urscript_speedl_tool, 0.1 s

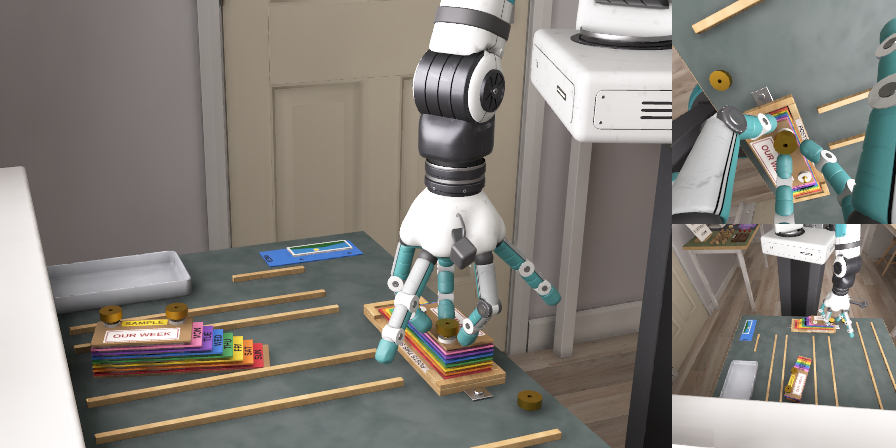R 119 435 895, 1 100 0, -57 0 82, 36, tips 0 -26 146, 112 -36 129, 15 21 146, -15 21 146, -113 -37 129. Base. Camera 1264, 0 34 94, 100 0 0

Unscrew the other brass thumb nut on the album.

speedl(in_tool([0.000, 0.000, 0.000, -0.01, 0.03, 1.97]), a=5)
rq_move(198)
set_thumb([0.000, 0.000, 0.000])
set_index([0.000, 0.000, 0.000])
set_middle([0.000, 0.000, 0.000])
set_ring([0.000, 0.000, 0.000])
set_little([0.000, 0.000, 0.000])
set_base([0.000, 0.000, 0.00])
